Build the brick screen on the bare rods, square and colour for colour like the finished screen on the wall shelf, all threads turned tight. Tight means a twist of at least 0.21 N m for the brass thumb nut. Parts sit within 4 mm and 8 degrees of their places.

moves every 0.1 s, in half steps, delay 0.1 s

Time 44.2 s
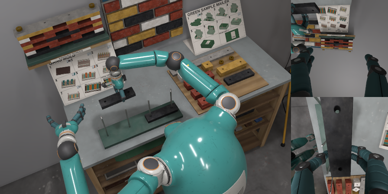C550 R437798503501600499459501591049t500467645i512533647m488533646e510747511 L390743436473525593404500472126t500575645i512426647m488426647e437747315

R477498427e476490466
R479498423499502502500e474488465
R484502441
R490508463
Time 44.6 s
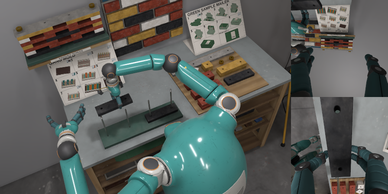C550 R433798489501600499460501592049t500467645i512533647m488533646e505746505 L390743436473525593404500472126t500575645i512426647m488426647e437746315

R494512484
R498516495
R500520500
R502522501
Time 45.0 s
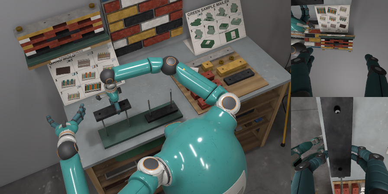C550 R431801484501600499460502592049t500467645i512533647m488533646e503747503 L390743436473525593404500472126t500575645i512426647m488426647e437747315

R502526501
R499532502
R499546502
R500560500
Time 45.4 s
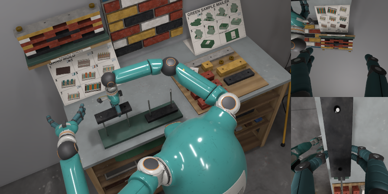C550 R432807484501600499460502592049t500467645i512533647m488533646e503750504 L390743436473525593404500472126t500575645i512426647m488426647e437747315

R500572500500500500500e497532507
R500576500e495532507
R502578501e495536507
R502580501
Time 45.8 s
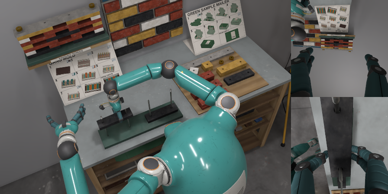C550 R432821484501600499460502592049t500467645i512533647m488533646e502757506 L390743436473525593404500472126t500575645i512426647m488426647e437746315

R500574500
R500576500
R500566500
R500552500
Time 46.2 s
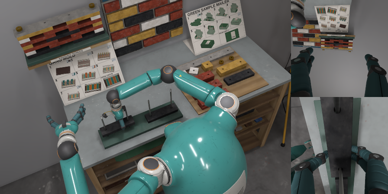C550 R432839484501600498460502592049t500467645i512533647m488533646e501767507 L390743436473525593404500472126t500575645i512426647m488426647e437746315

R500536500
R500520500
R500508500
hold
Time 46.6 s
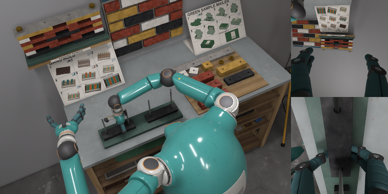C550 R432847484501600498461502592049t500467645i512533647m488533646e501772507 L390743436473525593404500472126t500575645i512426647m488426647e437746315

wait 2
R500500500t500519495i500485497m500485497
Rt500501500i500499500m500499500
Rt500499500i500501500m500501500
R500496500t500498500i500503500m500503500
R500474500t500497500i500503500m500503500e500478500
R500444500t500492500i500508500m500508500
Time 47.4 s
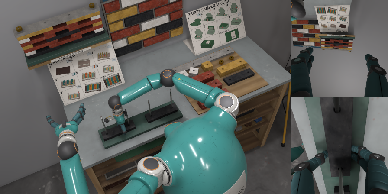C550 R432848484501600498461502592054t500464645i512536647m488536647e501772507 L390743436473525593404500472126t500575645i512426647m488426647e437746315

R500412500t500489500i500508500m500508500
R500390500t500492500
R500376500
R502372501e506430487
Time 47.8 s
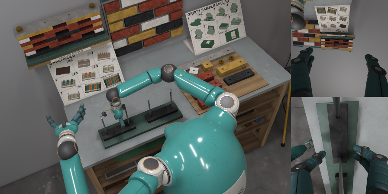C550 R432830484500600499460502592071t500455645i512543647m488543647e502762507 L390743436473525593404500472126t500575645i512426647m488426647e437746315

R508376506e509430489
R519382517501502498500
R546422544500506496500
R573458573501512494500
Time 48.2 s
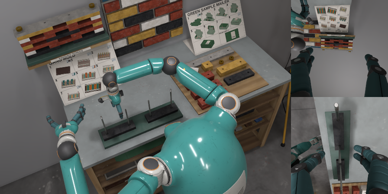C550 R434804486501600499461501592073t500454645i512544647m488544646e505748506 L390743436473525593404500472126t500575645i512426647m488426647e437747315

R590488589499516491500e576486566
R594496591499516491500
R593498588500516489500
R591502587500516489500
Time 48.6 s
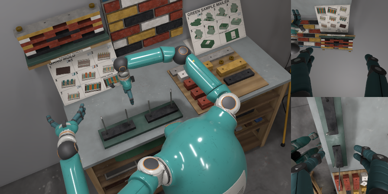C550 R451798503506600499470503595073t500454645i512544647m488544646e521745519 L390743436473525593404500472126t500575645i512426647m488426647e437746315

R591500587501516492500
R592500590501516492500e581496535
R592500590500516489500e578496527
R591502587500516489500e573502523
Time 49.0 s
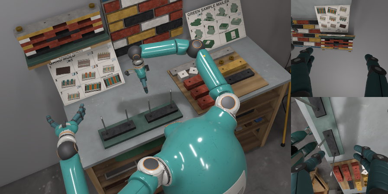C550 R471798522512599499482504598073t500454645i512544647m488544646e538745528 L390743436473525593404500472126t500575645i512426647m488426647e437746315

R591508587501514492500e571508522
R591514587501514492500e569510517
R589528586502516490500e562516514
R587536586501516492500e558518512
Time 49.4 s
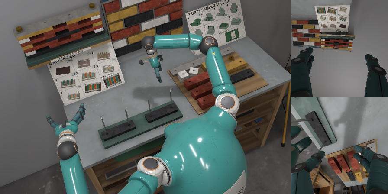C550 R491800541518598497493504600073t500454645i512544647m488544646e554746533 L390743436473525593404500472126t500575645i512426647m488426647e437746315

R584548584499516491500e550524511
R582552581499516491500e542526509
R583552580502514490500e536524507
R583556580502514490500e530526506
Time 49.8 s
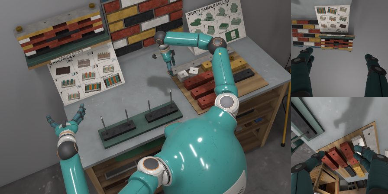C550 R510809559524597495506504600073t500454645i512544647m488544646e565751535 L390743436473525593404500472126t500575645i512426647m488426647e437746315

R581556581501516492500e524528506
R581556581501516492500e515528505
R580554578501514492500
R574548571503512493500
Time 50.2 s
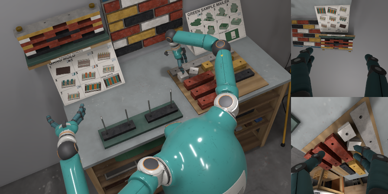C550 R528822576530595492518503598073t500454645i512544647m488544646e570757537 L390743436473525593404500472126t500575645i512426647m488426647e437747315

R559540556502510494500
R542528540502508494500
R520514519
R504504506
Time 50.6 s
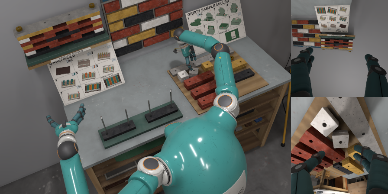C550 R541830588533594490526501597073t500454645i512544647m488544646e569763538 L390743436473525593404500472126t500575645i512426647m488426647e437746315

hold
hold
R496520498t500505500i500496500m500496500
R492542499t500506500i500495500m500495500
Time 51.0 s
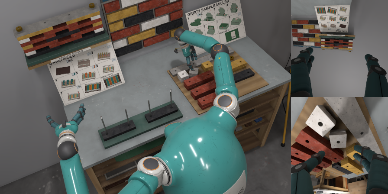C550 R541831589534594490526501597073t500454645i512544647m488544646e569764538 L390743436473525593404500472126t500575645i512426647m488426647e437746315

R494558498i500495500m500495500
R497556501t500505500i500495500m500495500
R500548500t500505500i500495500m500495500
R500532500t500505500i500495500m500495500
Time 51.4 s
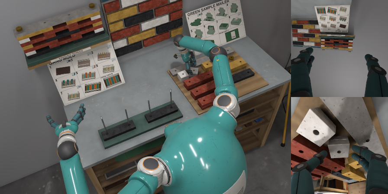C550 R540843589534594490526501597061t500461645i512538647m488538647e567769539 L390743436473525593404500472126t500575645i512426647m488426647e437747315

R500516500t500505500i500495500m500495500
Rt500505500i500495500m500495500
Rt500499500i500499500m500499500
R498502499499498502500t500513497i500490498m500491498
Rt500526492i500480495m500480495
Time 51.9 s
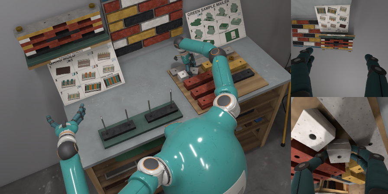C550 R541846589534594490526501597053t500464645i512535647m488535647e567771539 L390743436473525593404500472126t500575645i512426647m488426647e437746315

R500496500500500500500t500536486i500472492m500472492
R500472500t500535487e498480499
R495446496500498500500t500535487i500471492m500472492
R476422479500488500500
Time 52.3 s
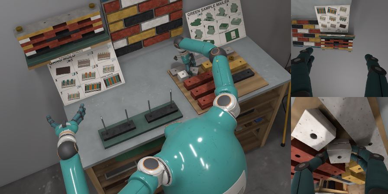C550 R540844589533594490525501597050t500467644i512533646m488533646e567770539 L390743436473525593404500472126t500575645i512426647m488426647e437746315

R454416456498476499500
R431422438500464500500
R419438426500456500500
R411446418498450499500e479462493
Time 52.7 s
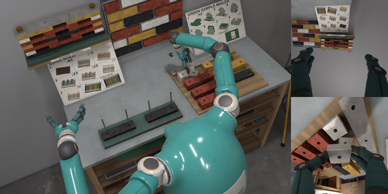C550 R531827581534594496509501600049t500467644i512533646m488533646e569760537 L390743436473525593404500472126t500575645i512426647m488426647e437746315

R411446418498450499500e468462493
R410444420500450500500e462466492
R412446421500450500500e456472492
R413446419498450499500e448472489
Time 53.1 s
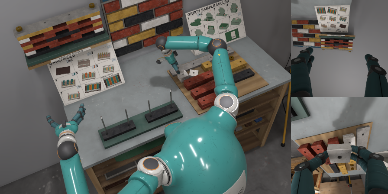C550 R512815564533594509472501596049t500467644i512533646m488533646e564753536 L390743436473525593404500472126t500575645i512426647m488426647e437747315

R413446419498452499500e444472484
R413448419500452500500e438472482
R409452417500450500500e433474478
R408466416498450499500e428466469
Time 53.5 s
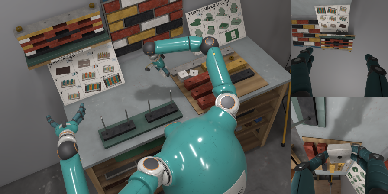C550 R493804547527594520439501579049t500467644i512533646m488533646e552746533 L390743436473525593404500472126t500575645i512426647m488426647e437746315

R406472416500450500500e427462462
R406486414500450500500e424478463
R406496414500450500500e422494464
R404498415499450502500e422498460
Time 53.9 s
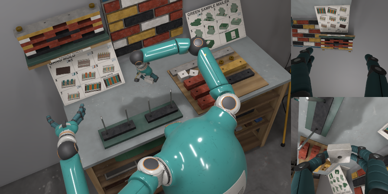C550 R473798529519594529414502551049t500467644i512533646m488533646e536740525 L390743436473525593404500472126t500575645i512426647m488426647e437746315

R405500413499452502500e424502454
R405498413500450500500e425504448
R405500413500450500500e426506444
R405504413500450500500e428510440
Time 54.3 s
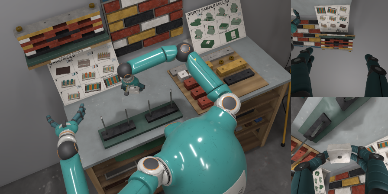C550 R452798510506594533401501516049t500467644i512533646m488533646e519740515 L390743436473524593404499472126t500575645i512426647m488426647e437746315

R406500416500450500500e435510435
R409496417499452502500e439510430
R414500422499454502500e445514431
R431502438500464500500e457514442
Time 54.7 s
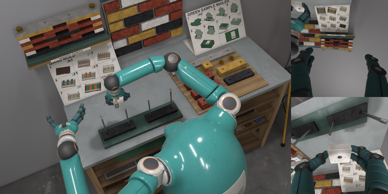C550 R432798492494595532402501479049t500467644i512533646m488533646e504743501 L390743436473525593404500472126t500575645i512426647m488426647e437746315

R453500458500476500500e472510459
R476500479499486502500e486504481
hold
R499498502
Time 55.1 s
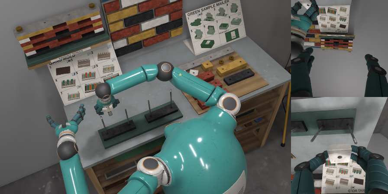C550 R420798481488595529408501460049t500467644i512533646m488533646e497745491 L390743436473525593404500472126t500575645i512426647m488426647e437747315

hold
hold
R484500482
R466498463502502501500
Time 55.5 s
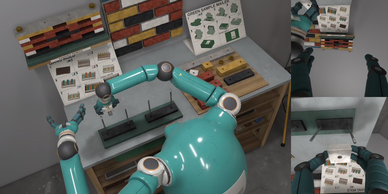C550 R420798482487595529408500460049t500467644i512533646m488533646e497745491 L390743436473525593404500472126t500575645i512426647m488426647e437746315

R459500454
R464502458
R480508476
R492514492
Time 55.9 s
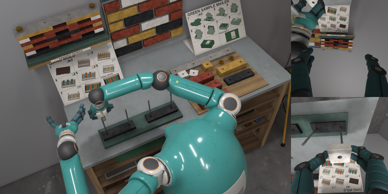C550 R413799473488595530408501461049t500467644i512533646m488533646e491748478 L390743436473525593404500472126t500575645i512426647m488426647e437746315

R499520502
R500526500
R500540500
R500556500
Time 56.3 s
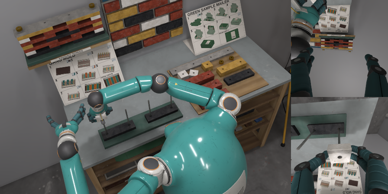C550 R412803472488595530408500461049t500467644i512533646m488533646e490750478 L390743436473525593404500472126t500575645i512426647m488426647e437746315

R500572500e495530511
R500576500e496532509
R500578500e494536508
R500578500e495540507
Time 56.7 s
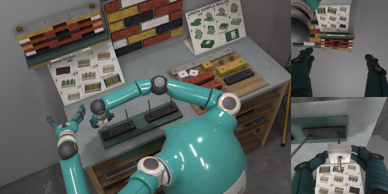C550 R412817472488595530408501461049t500467644i512533646m488533646e489757480 L390743436473525593404500472126t500575645i512426647m488426647e437746315

R500578500e494542504
R500574500e495540502
R502566501e496538500
R500550500e496528498
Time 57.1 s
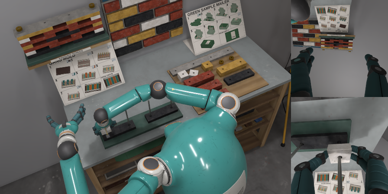C550 R412834472488595530408501461049t500467644i512533646m488533646e488766481 L390743436473525593404500472126t500575645i512426647m488426647e437746315

R500532500
R501526498
hold
hold
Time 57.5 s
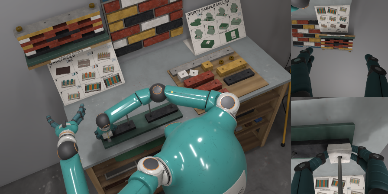C550 R412842472488595530408500461049t500467644i512533646m488533646e488770481 L390743436473525593404500472126t500575645i512426647m488426647e437747315

hold
R500502500t500518496i500485497m500485497
Rt500499500i500499500m500499500
Rt500499500i500501500m500501500
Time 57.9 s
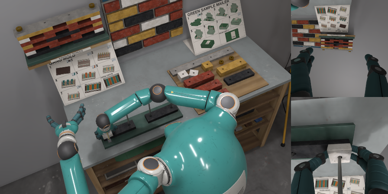C550 R412843472488595530408500461050t500467644i512533646m488533646e488771481 L390743436473525593404500472126t500575645i512426647m488426647e437747315

R502496501t500498500i500503500m500503500
R502474501t500498500i500504500m500504500
R499444502t500493500i500508500m500508500
R498412499t500491500i500509500m500508500
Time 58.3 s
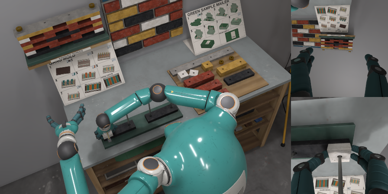C550 R412841472488595530408500461056t500463645i512536646m488536646e488769481 L390743436473525593404500472126t500575645i512426647m488426647e437747315

R500388500i500506500
R500376500i500503500e507432488
R503374503e510430487
R524388521e523432518
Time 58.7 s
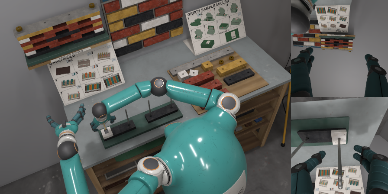C550 R412818472487595530408500461071t500455645i512544646m488544646e489758481 L390743436473525593404500472126t500575645i512426647m488426647e437746315

R547412542
R569446567
R587482581
R595500589
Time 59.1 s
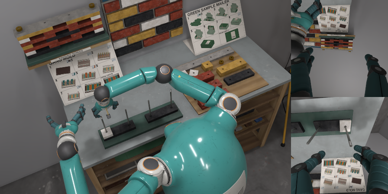C550 R421799481487594530408500460072t500455645i512544646m488544646e497745492 L390743436473525593404500472126t500575645i512426647m488426647e437746315

R595500589499500497500e588484599
R595502587e592488585
R595500587e597494577
R594498586e601498568
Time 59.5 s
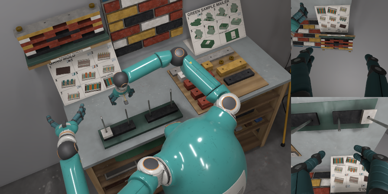C550 R441799500487594530408500460072t500455645i512544646m488544646e516742514 L390743436473525593404500472126t500575645i512426647m488426647e437747315

R593502588e603502560
R595502589e606504552
R595500589e608506542
R594500586e609512534
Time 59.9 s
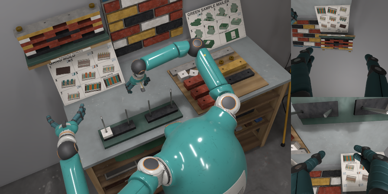C550 R461798519487594530408500460072t500455645i512544646m488544646e539742527 L390743436473525593404500472126t500575645i512426647m488426647e437747315

R594498586e610510523
R594510586e608514516
R592518585e605516508
R590530585
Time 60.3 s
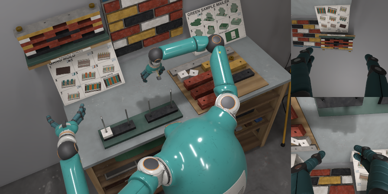C550 R482799538487594530408500460072t500455645i512544646m488544646e563745533 L390743436473525593404500472126t500575645i512426647m488426647e437747315

R588544584500500500500
R583556580
R579564575
R578568573
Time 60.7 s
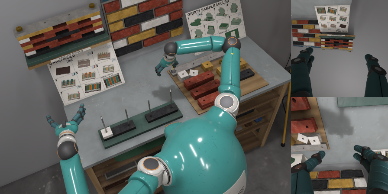C550 R501808556487594530408500460072t500455645i512544646m488544646e583750533 L390743436473525593404500472126t500575645i512426647m488426647e437746315

R579570573
R578568573e548512486
R571564568e538512488
R556548552e525510491
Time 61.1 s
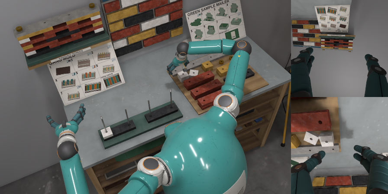C550 R518823571487595530408500460072t500455645i512544646m488544646e595755530 L390743436473525593404500472126t500575645i512426647m488426647e437747315

R541534535e518510495
R519514517
R507508505
hold
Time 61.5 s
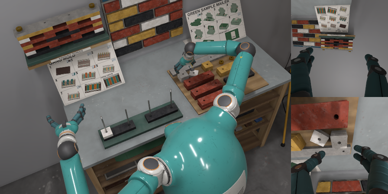C550 R527831579487595530408500460072t500455645i512544646m488544646e599757529 L390743436473525593404500472126t500575645i512426647m488426647e437747315

hold
R498522499500498500500t500505500i500496500m500495500
R498544499t500506500i500495500
R498556499i500495500m500495500
